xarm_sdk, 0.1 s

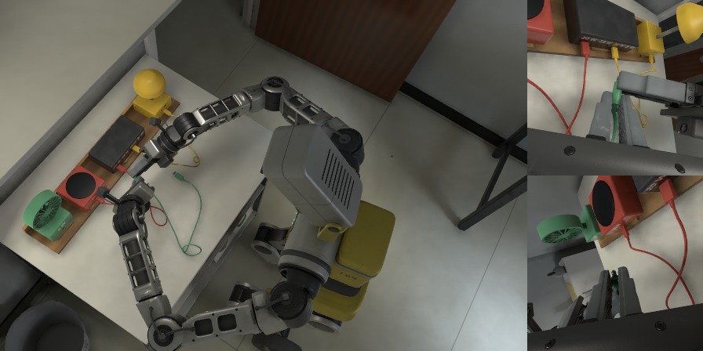R 576 3 143, 47 68 -57, -24 -52 -82, 10. L 558 25 139, 30 -72 -62, -46 -68 57, 10. Base. Camera 167 491 1516, 5 -42 -91, -93 -36 12
right.set_servo_cartesian([576.2, 2.6, 143.5, -124.6, -4.9, -31.3])
right.set_gripper_position(74)
left.set_servo_cartesian([557.6, 25.4, 139.3, 137.2, -32.6, -7.5])
left.set_gripper_position(74)
base.move(0.0, 0.0, 0.0)

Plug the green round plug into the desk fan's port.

right.set_servo_cartesian([576.1, 2.6, 143.7, -124.6, -4.9, -31.3])
right.set_gripper_position(213)
left.set_servo_cartesian([557.7, 25.4, 139.3, 137.2, -32.6, -7.5])
left.set_gripper_position(4)
